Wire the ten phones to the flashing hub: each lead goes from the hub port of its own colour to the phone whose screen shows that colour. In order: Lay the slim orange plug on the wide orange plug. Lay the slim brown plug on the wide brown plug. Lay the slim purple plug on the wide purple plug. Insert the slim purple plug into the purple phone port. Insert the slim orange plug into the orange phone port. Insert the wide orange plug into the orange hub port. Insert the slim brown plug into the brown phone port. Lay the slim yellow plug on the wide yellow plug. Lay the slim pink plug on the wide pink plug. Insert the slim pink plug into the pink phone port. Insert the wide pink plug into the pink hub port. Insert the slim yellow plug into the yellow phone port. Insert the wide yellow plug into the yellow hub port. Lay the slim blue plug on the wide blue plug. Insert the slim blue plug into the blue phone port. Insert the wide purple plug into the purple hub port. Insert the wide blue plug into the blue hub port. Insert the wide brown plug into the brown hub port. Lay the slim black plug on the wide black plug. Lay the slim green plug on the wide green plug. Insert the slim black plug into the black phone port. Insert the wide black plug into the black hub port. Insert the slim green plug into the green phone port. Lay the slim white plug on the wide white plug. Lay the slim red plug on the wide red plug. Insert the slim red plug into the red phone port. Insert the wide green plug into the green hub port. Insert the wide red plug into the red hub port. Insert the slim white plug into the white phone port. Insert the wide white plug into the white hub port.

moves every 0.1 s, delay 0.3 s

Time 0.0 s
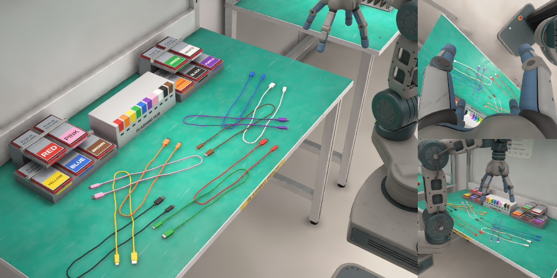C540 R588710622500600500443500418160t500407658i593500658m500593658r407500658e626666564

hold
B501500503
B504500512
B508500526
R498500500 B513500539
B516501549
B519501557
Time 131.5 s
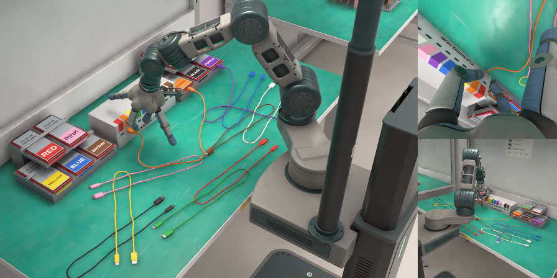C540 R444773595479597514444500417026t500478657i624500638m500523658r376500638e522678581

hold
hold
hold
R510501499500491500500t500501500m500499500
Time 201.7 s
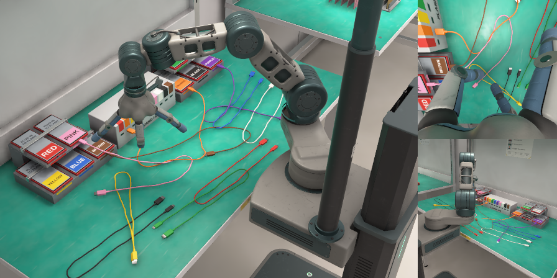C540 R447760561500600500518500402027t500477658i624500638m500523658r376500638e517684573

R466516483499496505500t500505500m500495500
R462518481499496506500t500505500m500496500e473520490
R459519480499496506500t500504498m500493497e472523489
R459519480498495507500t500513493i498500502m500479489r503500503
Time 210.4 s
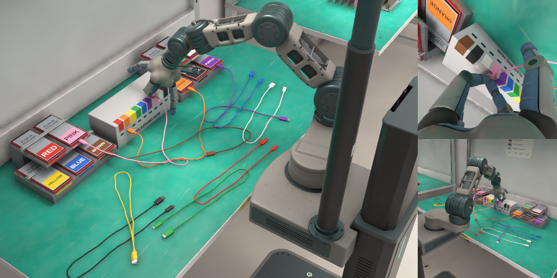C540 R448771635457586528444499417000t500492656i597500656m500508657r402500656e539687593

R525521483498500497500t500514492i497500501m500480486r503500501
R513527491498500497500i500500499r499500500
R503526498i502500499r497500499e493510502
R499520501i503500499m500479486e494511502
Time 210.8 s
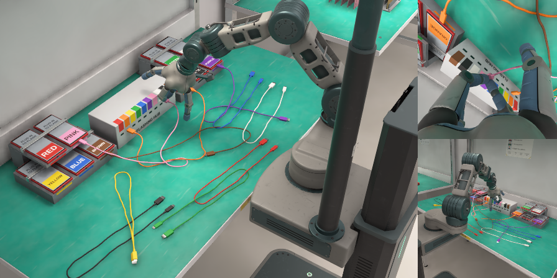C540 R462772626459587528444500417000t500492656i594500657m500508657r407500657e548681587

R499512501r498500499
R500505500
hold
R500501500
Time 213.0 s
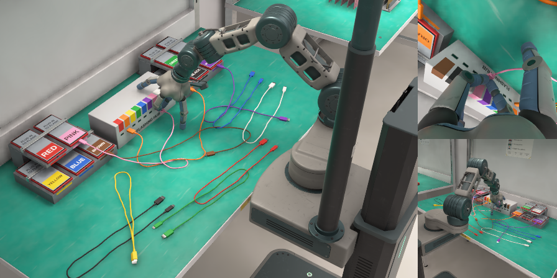C540 R456783630458588522446495416000t500492656i598500656m500508657r403500656e541689593

hold
R498500502
R496500503
R495500503501500500500
R495500503
R495500503
hold
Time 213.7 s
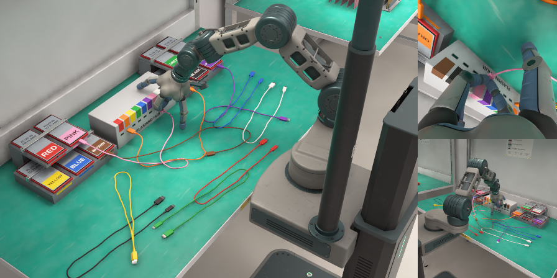C540 R455783630459588522446495416000t500493656i598500656m500508657r403500656e540689594

hold
R494500504
R493500505
R492500506
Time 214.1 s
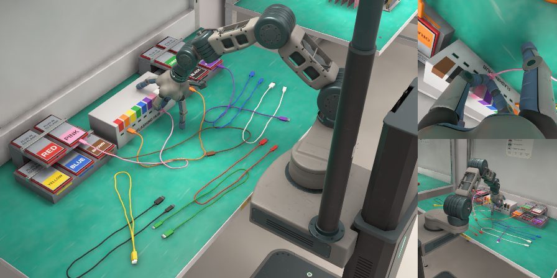C540 R455783630459589522446496416000t500493656i598500656m500509657r403500656e540689594

R491500506
hold
hold
Rt500528478
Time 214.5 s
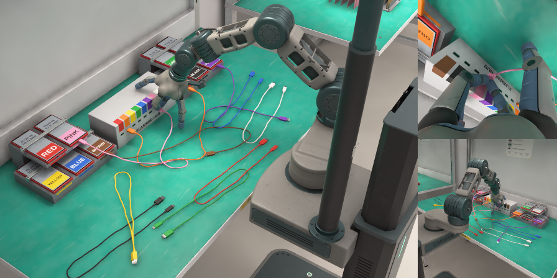C540 R454783631459589522446496416000t500493656i598500656m500509657r403500656e539689594

R497499502t500521485i507500496m500466472r492500496
R498499501t500505496i518500489m500488491r483500490
R499498501t500493501i518500489m500505499r481500488
Rt500491502i514500490m500508501r483500488
R502498500i512500490r487500490
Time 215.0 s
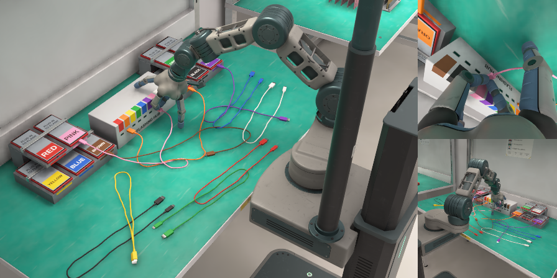C540 R454783631459589522446496416000t500493656i601500654m500509657r399500654e539690594

R502494499t500495502m500505502
R502489498t500493501m500507501
R502484498500500499500m500507500r498500498
R504482497499500497500
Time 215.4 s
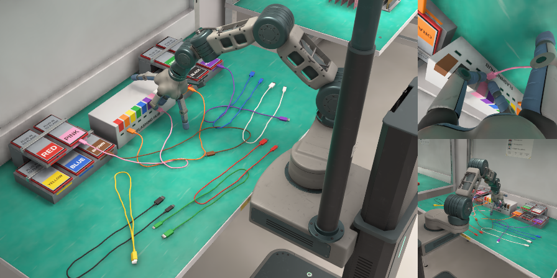C540 R454782632459588522446496416012t500484657i620500641m500515657r379500641e539689594

R509481493494501489500
R514483490490501481500
R512488491490501481500
R509495493493501485500
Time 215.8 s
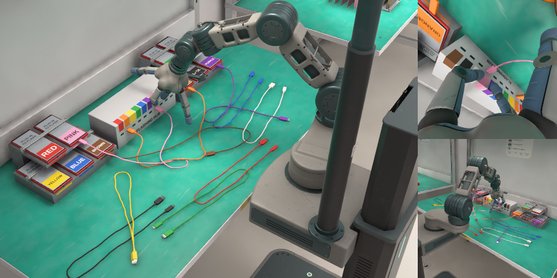C540 R455775630462590521445497416024t500478658i623500638m500522657r376500638e541686593

R505499496496501492500
R501500498498500497500
hold
hold
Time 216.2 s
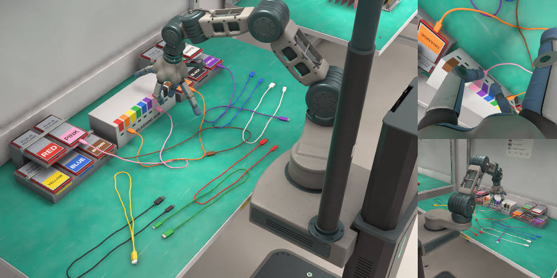C540 R461771627484598511444500417025t500478658i624500638m500522657r376500638e536685595

R499501487500494500500m500499500
R498502473500487500500
R496502458500480500500
R494502449500476500500e504499482
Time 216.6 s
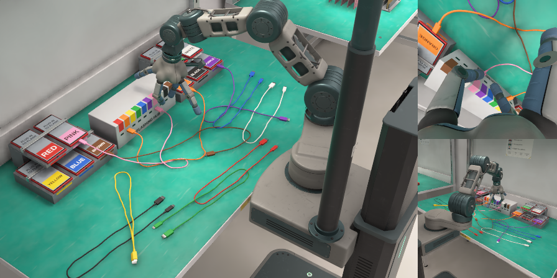C540 R461771626486599509444500417025t500478658i624500638m500522657r376500638e535685596

R494502443500473499500
R495503441500472499500
R494503440500472499500
R494503440499472500500
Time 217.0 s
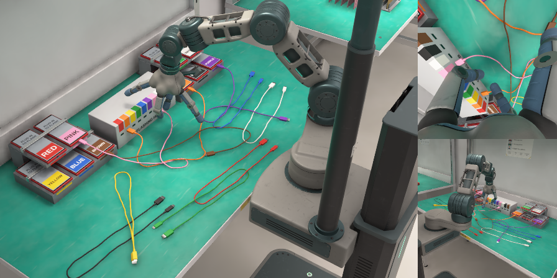C540 R459772610483598506468500405024t500478658i624500638m500522657r376500638e536684590

R494502440499472500500
R494503441500472499500
R493503441500472499500e488506482
R494503441500472500500
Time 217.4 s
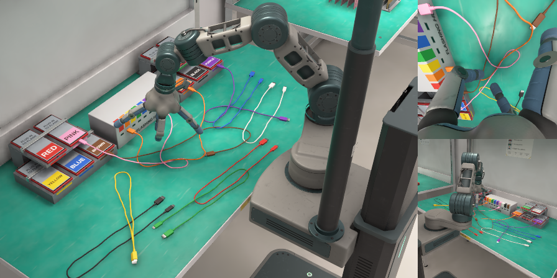C540 R457773584484599499509500400024t500478658i624500638m500522657r376500638e535682582

R494503441500472500500
R493503440499472500500
R493503440500472499500
R494502441500472500500
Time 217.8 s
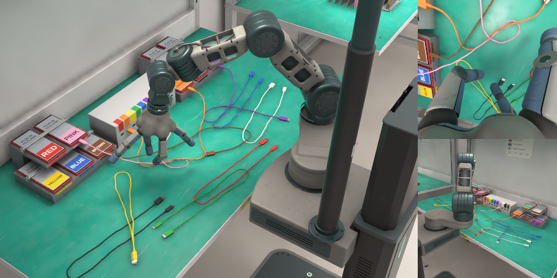C540 R455774556486599492553501415024t500478658i624500638m500522657r376500638e531684574

R494503441500472500500
R493503441500472500500e476515475
R493503440500472500500
R494503440500472500500
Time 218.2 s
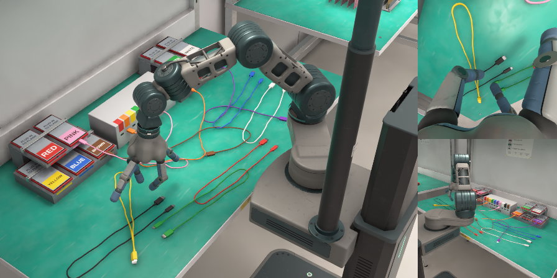C540 R453776530491599488583500444024t500478658i624500638m500522657r376500638e522686565

R494503441500472500500
R494503443500473500500
R495502453500479500500
R496502467499485500500
